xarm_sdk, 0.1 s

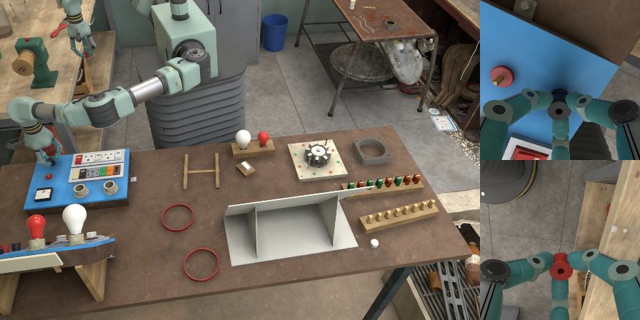R 390 -291 998, 0 1 -100, 79 -61 0, 17, tips 0 -15 146, 14 9 146, -14 8 145. L 626 179 876, 0 0 -100, 63 -77 0, 16, tips 0 15 146, 14 -8 147, -15 -8 146. Base. Camera 378 1334 1903, -28 -62 -73, -91 40 1
right.set_servo_cartesian([390.0, -290.5, 998.0, -179.9, -0.4, 52.2])
right.set_gripper_position(99)
right.move_thumb(0.0, -15.4, 145.8)
right.move_index(14.5, 8.6, 146.0)
right.move_middle(-14.4, 8.3, 145.5)
left.set_servo_cartesian([626.1, 178.8, 876.0, -179.7, 0.1, 39.3])
left.set_gripper_position(98)
left.move_thumb(0.0, 15.0, 146.4)
left.move_index(14.4, -8.3, 146.7)
left.move_middle(-15.1, -7.9, 146.5)
base.move(0.0, 0.0, 0.0)

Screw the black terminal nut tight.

right.set_servo_cartesian([389.8, -290.4, 998.1, -180.0, -0.4, 52.2])
right.set_gripper_position(9)
right.move_thumb(1.0, -6.5, 141.3)
right.move_index(1.3, -0.4, 138.9)
right.move_middle(-4.1, 3.5, 140.5)
left.set_servo_cartesian([626.3, 179.7, 876.7, -180.0, -0.2, -1.7])
left.set_gripper_position(9)
left.move_thumb(0.0, 2.2, 139.5)
left.move_index(-3.0, 1.9, 136.9)
left.move_middle(2.9, -0.9, 137.5)
base.move(0.1, -0.1, 0.0)
